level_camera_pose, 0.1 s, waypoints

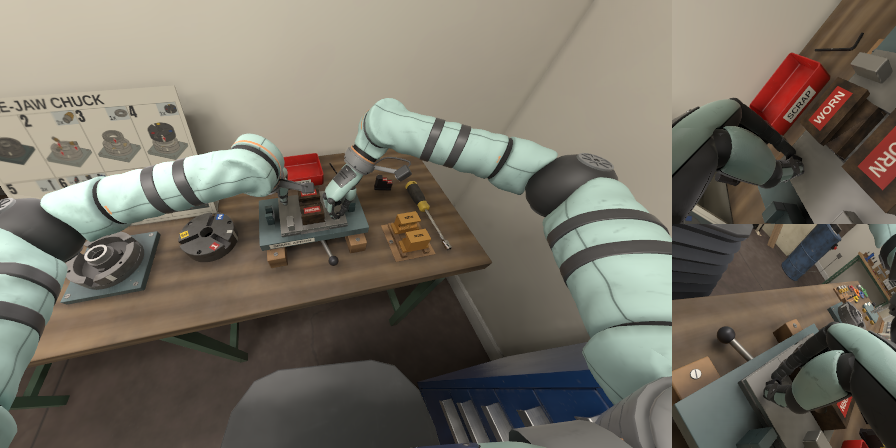R 12 396 320, 0 100 0, -86 0 -52, 0, tips 13 31 104, 14 49 105, 6 38 53. L -115 397 364, 1 100 0, 10 0 -99, 0, tips 12 -32 104, 13 -50 105, 6 -37 53. Base. Camera 487, 1 81 59, 100 -2 0
R503599330500600500414500448000t500500500i500500500m500500500 L471599341501600500510500401000t500500500i500500500m500500500 B500500500

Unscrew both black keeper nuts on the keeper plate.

R503599330500600500458500409000t501510496i501489496m500499501 L471599341499600501564501423001t502489496i501510497
